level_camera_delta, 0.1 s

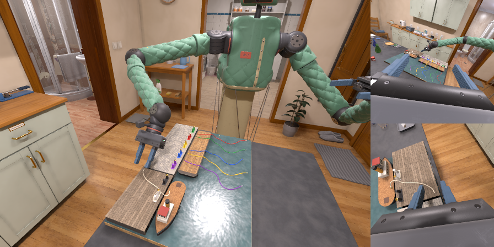R -154 469 501, -29 72 -64, -91 0 41, 41. L 570 182 580, -100 7 -1, -1 -3 100, 110. Camera 1348, 1 50 87, 100 -2 0

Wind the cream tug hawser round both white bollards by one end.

R506467515500500500531 L500500500500500500500
